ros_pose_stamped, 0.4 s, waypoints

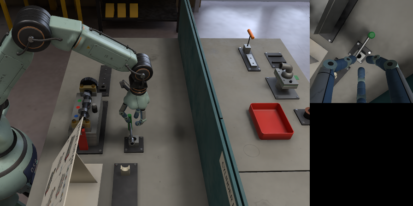R 486 62 131, -11 1 -99, 99 14 -11, 26, tips 0 -23 147, 18 10 147, -17 10 147. Base. Camera 497 -758 977, 6 73 -68, 100 -6 3
pose: {position: {x: 0.4865, y: 0.0619, z: 0.1307}, orientation: {x: -0.657, y: -0.752, z: 0.032, w: 0.045}}
gripper: {position: 0.0262}
thumb: {thumb_x: 0.0000, thumb_y: -0.0225, thumb_z: 0.1471}
index: {index_x: 0.0182, index_y: 0.0101, index_z: 0.1467}
middle: {middle_x: -0.0174, middle_y: 0.0099, middle_z: 0.1470}
base: {forward: 0.0000, left: 0.0000, turn_left: 0.000}

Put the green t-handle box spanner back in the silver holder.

pose: {position: {x: 0.4750, y: 0.0822, z: 0.1018}, orientation: {x: -0.676, y: -0.736, z: 0.020, w: -0.016}}
gripper: {position: 0.0375}
thumb: {thumb_x: 0.0000, thumb_y: -0.0267, thumb_z: 0.1469}
index: {index_x: 0.0234, index_y: 0.0131, index_z: 0.1468}
middle: {middle_x: -0.0231, middle_y: 0.0132, middle_z: 0.1471}
base: {forward: 0.0000, left: 0.0002, turn_left: 0.000}
